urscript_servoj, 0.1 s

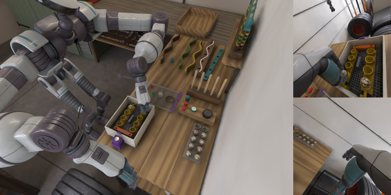R joints 134 74 -83 100 -100 75 -154, 750 -484 284, -1 0 -100, 100 0 -1, 119, tips 21 -14 152, 30 130 154, 6 130 155. L joints 118 32 -89 118 56 -62 48, 655 -104 85, 6 -2 -100, -70 71 -6, 7, tips 21 -39 153, 23 -77 155, 9 -55 81. Torso joints 351. Base. Camera 930 -586 880, -29 56 -78, 90 44 -2
servoj([2.3440, 1.2991, -1.4473, 1.7475, -1.7432, 1.3009, -2.6806]) # right
rq_move(0) # right
set_thumb([0.021, -0.014, 0.152]) # right
set_index([0.030, 0.130, 0.154]) # right
set_middle([0.006, 0.130, 0.155]) # right
servoj([2.0629, 0.5613, -1.5586, 2.0649, 0.9771, -1.0797, 0.8304]) # left
rq_move(240) # left
set_thumb([0.021, -0.039, 0.153]) # left
set_index([0.023, -0.077, 0.155]) # left
set_middle([0.009, -0.055, 0.081]) # left
set_torso([0.351])
set_base([0.000, 0.000, 0.0000])

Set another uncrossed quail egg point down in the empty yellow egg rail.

servoj([2.0535, 0.5612, -1.5618, 2.0639, 0.9654, -1.0760, 0.8318]) # left
rq_move(255) # left
set_thumb([0.021, -0.041, 0.153]) # left
set_index([0.023, -0.075, 0.155]) # left
set_base([0.000, 0.000, 0.0001])
